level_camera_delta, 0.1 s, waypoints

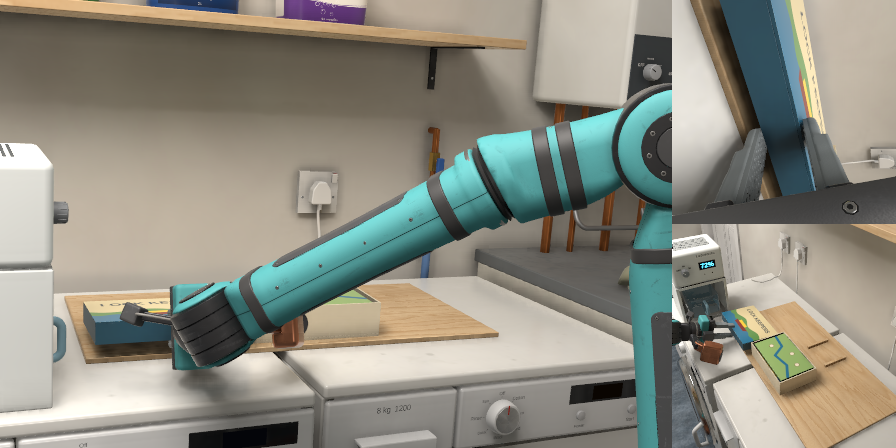R -205 377 1196, -36 31 88, -12 -95 29, 33. Base. Camera 428, 1 17 98, 100 -6 0

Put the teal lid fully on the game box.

R500460500499500500493 B500500500
